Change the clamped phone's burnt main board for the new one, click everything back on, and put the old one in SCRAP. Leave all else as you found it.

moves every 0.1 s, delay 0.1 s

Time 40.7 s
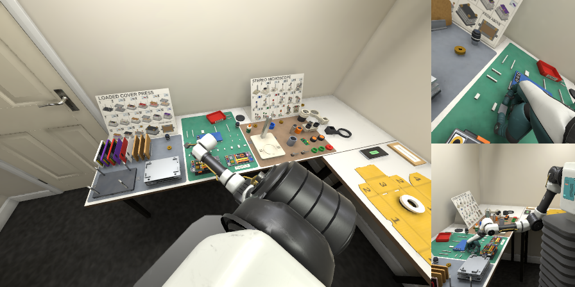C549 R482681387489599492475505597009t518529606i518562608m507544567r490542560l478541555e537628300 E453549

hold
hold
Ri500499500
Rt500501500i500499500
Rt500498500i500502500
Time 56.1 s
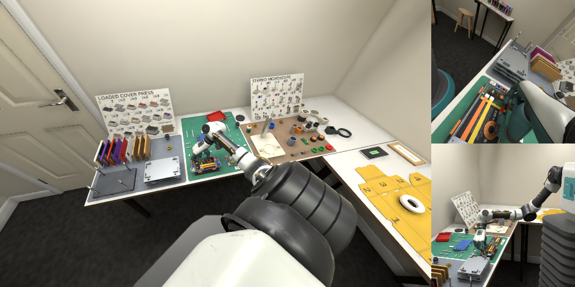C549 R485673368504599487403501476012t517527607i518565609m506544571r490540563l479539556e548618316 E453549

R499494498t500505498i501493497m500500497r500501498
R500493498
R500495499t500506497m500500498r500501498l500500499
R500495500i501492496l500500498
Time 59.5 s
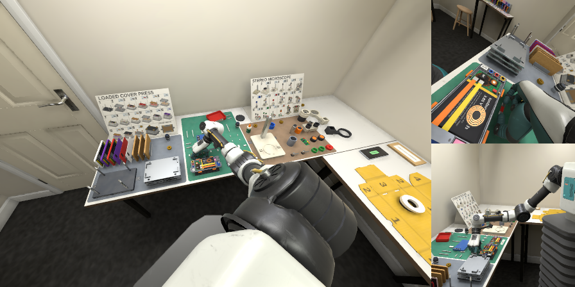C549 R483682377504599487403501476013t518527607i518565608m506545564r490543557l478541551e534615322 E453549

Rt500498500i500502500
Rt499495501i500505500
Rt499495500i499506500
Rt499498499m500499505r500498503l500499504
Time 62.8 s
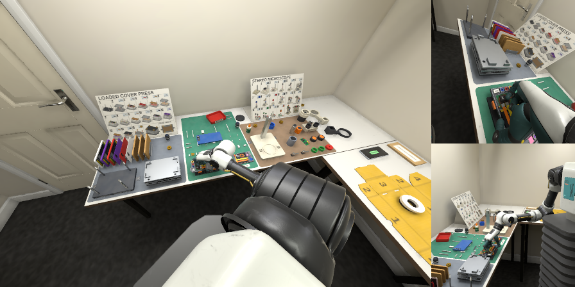C549 R489671354493599489414500551028t516517607i516578608m506543574r490541566l479539559e572621294 E453549

hold
hold
hold
R499500500
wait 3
R499502499
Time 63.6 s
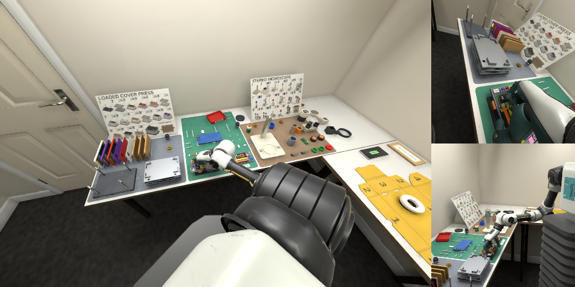C549 R489672355493599488414500551028t516517607i516578608m506543574r490541566l479539559e572621294 E453549

R499505499
R500505500
R501502500
R502500501
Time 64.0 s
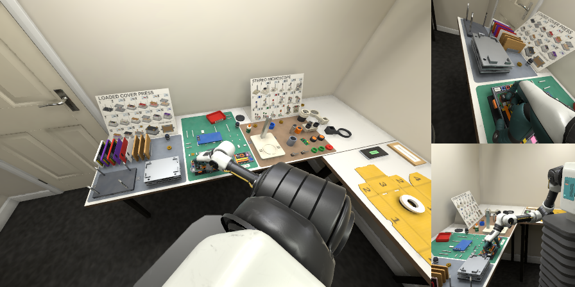C549 R489673355493599488414500551028t516517607i516578608m506543574r490541566l479539559e571622293 E453549

R503499500
R503499500
R502498500
Ri500498500
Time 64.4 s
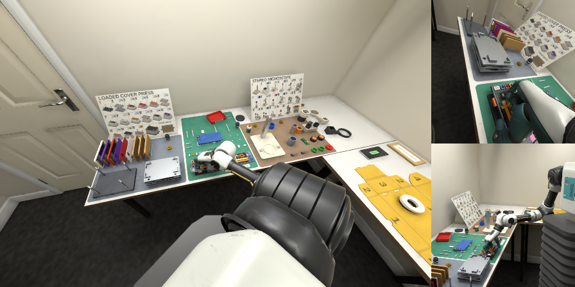C549 R490673355492599489414499551029t516517607i516579608m506543574r490541566l479539559e572621294 E453549

R501497500
hold
R501497500
Ri499496499
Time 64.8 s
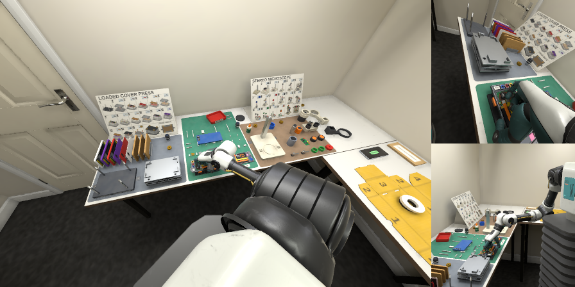C549 R491673355493599488414500551029t516517607i516580608m506543574r490541566l479539559e573620294 E453549

R500497500500501500500
Ri499495498
Ri500495498
hold
R501497501i500494497
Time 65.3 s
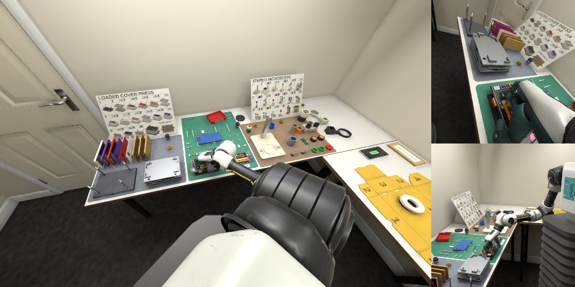C549 R491673355493599488414500552029t516517607i516579608m506543574r490541566l479539559e573620294 E453549

R501498500500500500500i500498499
Ri499502501
hold
R498499500
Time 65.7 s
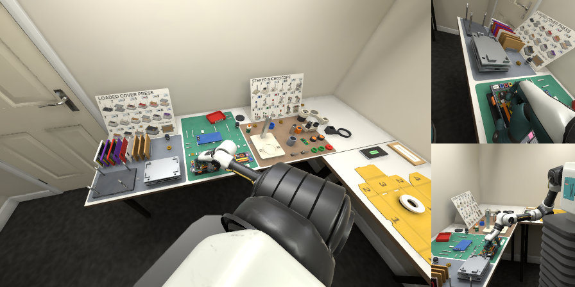C549 R491673355493599488414500552028t516517607i516576607m506543574r490541566l479539559e573620295 E453549

R499500500i500501500
R500501500
R502500500
R503500500
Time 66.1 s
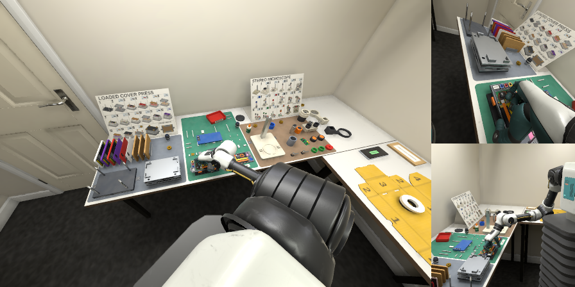C549 R491673355493599488414500552028t516517607i516577607m506543574r490541566l479539559e573620295 E453549

R503500501
R502500501
R502499501
R502499501
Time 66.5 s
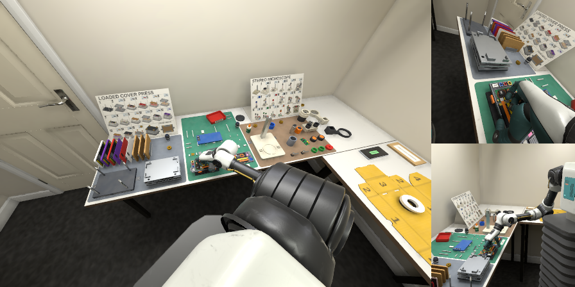C549 R492673356493599488414500552028t516517607i516577607m506543574r490541566l479539559e575618296 E453549

hold
Ri499500501
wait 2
R497498497
R494497494
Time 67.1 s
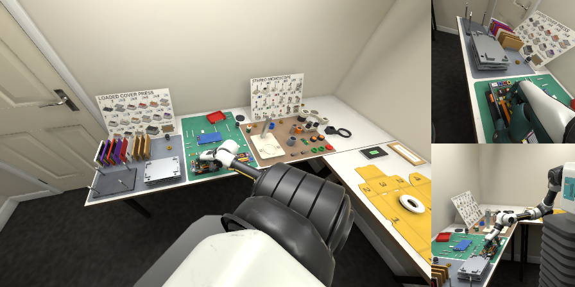C549 R493673356493599488414500552028t516517607i516577608m506543574r490541566l479539559e576618296 E453549

R491497489
R490499487
R494501490i500500499
R498502495
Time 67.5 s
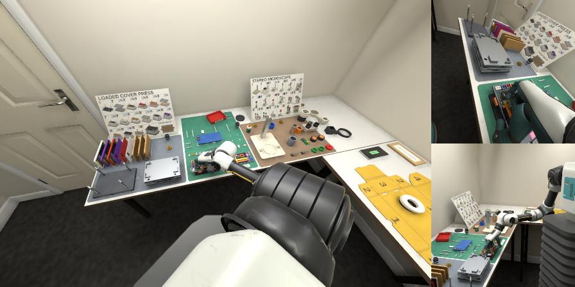C549 R490673353493599488414500552028t516517607i516577608m506543574r490541566l479539559e573621293 E453549

R501501499
R502500501
R502499501
R502498500
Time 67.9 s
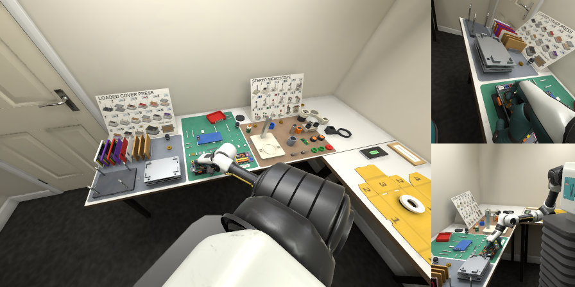C549 R490673352493599488414500552028t516517607i516577607m506543574r490541566l479539559e573621292 E453549

R502498500
R502497500i500499500
R501497501i500498500
hold
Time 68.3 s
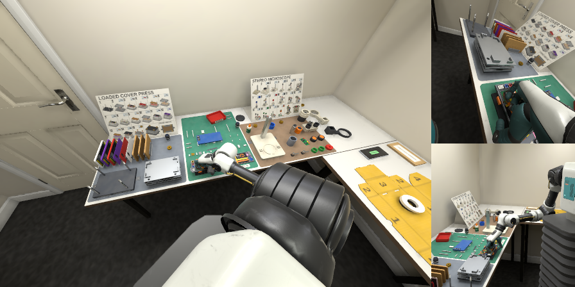C549 R491673352493599488414500551029t516517607i516579608m506543574r490541566l479539559e575620292 E453549

R500497501i499497499
Ri499497499
Ri499496498
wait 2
Ri499495498
R501496501
Ri500495498
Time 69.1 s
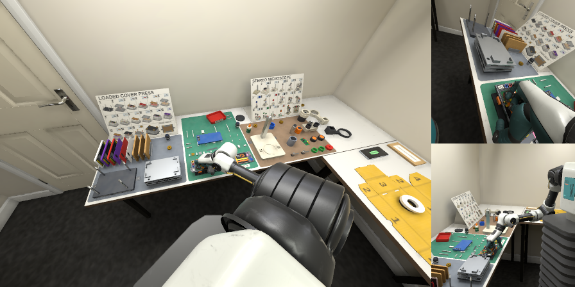C549 R491673352493599487414500551029t516517607i516579608m506543574r490541566l479539559e575620292 E453549

hold
Ri500495498
hold
hold
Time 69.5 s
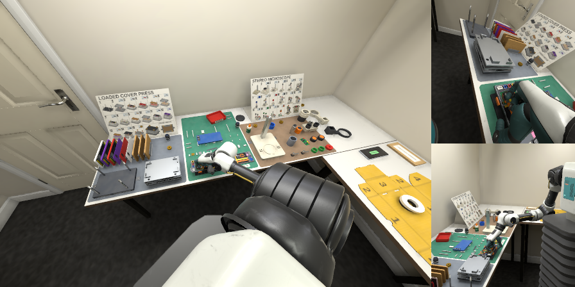C549 R491672352493599488414500551028t516517607i516578607m506543574r490541566l479539559e575620293 E453549

Ri500496499
R501500499
R500500499
R499500499
hold
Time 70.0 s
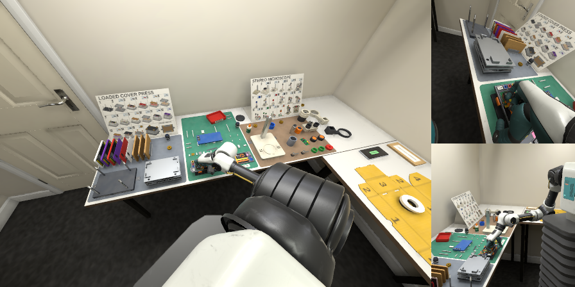C549 R491672352493599488414500551028t516517607i516577607m506543574r490541566l479539559e575620292 E453549

Ri499497500
R501499500
R502500500
Ri499498500
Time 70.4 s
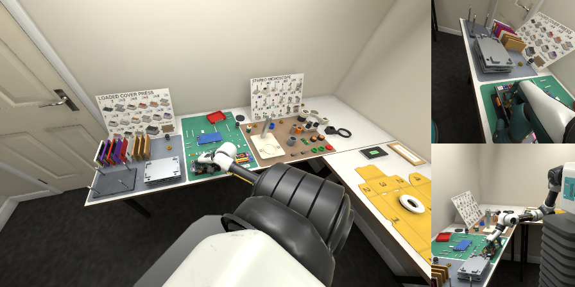C549 R491673352493599488414500551028t516517607i516576607m506543574r490541566l479539559e574620292 E453549

R503501500
R504501501
R505501501
R506500502
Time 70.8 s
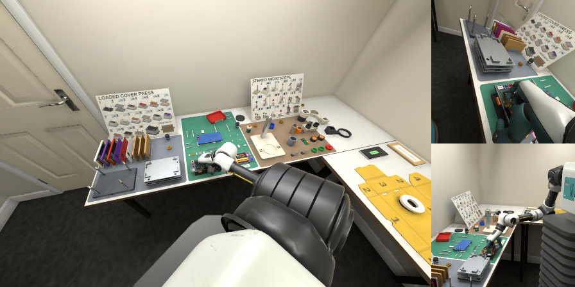C549 R491673352492599488414500551028t516517607i516578608m506543574r490541566l479539559e575620293 E453549

R506500502
R505500502i499499499
R502499501i499502500
hold
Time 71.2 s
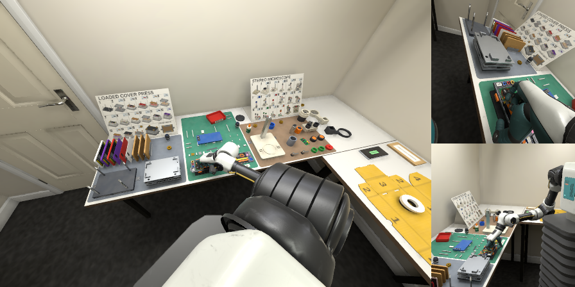C549 R493673353493599488414500552027t516517607i516575607m506543574r490541566l479539559e577618294 E453549

hold
Ri500501500
hold
hold
